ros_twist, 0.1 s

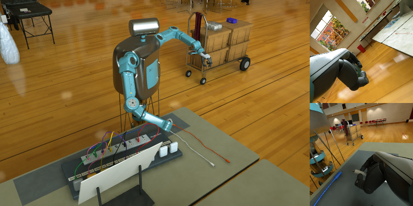R 305 -211 20, -69 28 -67, 40 92 -3, 1, tips 17 34 106, 19 56 108, 7 45 63. L 472 349 296, 34 -16 -93, -84 39 -38, 5, tips 18 -32 106, 18 -62 108, 7 -43 74. Base. Camera 957 -1727 1244, -36 77 -53, 90 43 0

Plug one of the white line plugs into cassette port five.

right_twist: {linear: {x: 0.007, y: 0.014, z: 0.220}, angular: {x: 0.00, y: 0.00, z: 0.00}}
right_gripper: {position: 0.000}
right_thumb: {thumb_x: 0.000, thumb_y: 0.000, thumb_z: 0.000}
right_index: {index_x: 0.000, index_y: 0.000, index_z: 0.000}
right_middle: {middle_x: 0.000, middle_y: 0.000, middle_z: 0.000}
left_twist: {linear: {x: 0.000, y: 0.000, z: 0.000}, angular: {x: 0.00, y: 0.00, z: 0.00}}
left_gripper: {position: 0.005}
left_thumb: {thumb_x: 0.000, thumb_y: 0.000, thumb_z: 0.000}
left_index: {index_x: 0.000, index_y: 0.000, index_z: 0.000}
left_middle: {middle_x: 0.000, middle_y: 0.000, middle_z: 0.000}
cmd_vel: {linear: {x: 0.000, y: 0.000}, angular: {z: 0.00}}
